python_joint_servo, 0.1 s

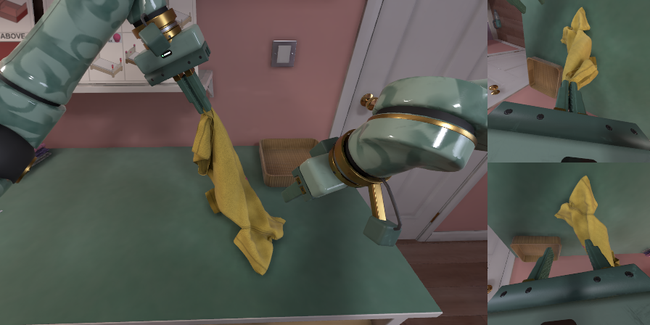R joints 141 43 -112 133 -116 72 -130, 463 -111 224, 50 22 -84, -40 92 0, 61. L joints 106 18 -50 73 140 -138 109, 582 80 339, 13 -37 -92, 2 93 -37, 4. Torso joints 248. Base. Head 0 36. Camera 193 0 478, 81 0 -58, 0 -100 0
right.servo_j([2.460, 0.743, -1.949, 2.320, -2.031, 1.263, -2.274])
right.gripper.move(0.061)
left.servo_j([1.848, 0.311, -0.869, 1.266, 2.443, -2.416, 1.905])
left.gripper.move(0.004)
torso.move(0.248)
base.move(0.000, 0.000, 0.000)
head.move(-0.001, 0.621)

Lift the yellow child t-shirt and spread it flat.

right.servo_j([2.433, 0.655, -1.909, 2.301, -2.135, 1.231, -2.155])
left.servo_j([1.844, 0.307, -0.857, 1.235, 2.418, -2.417, 1.869])
left.gripper.move(0.005)
head.move(-0.001, 0.624)
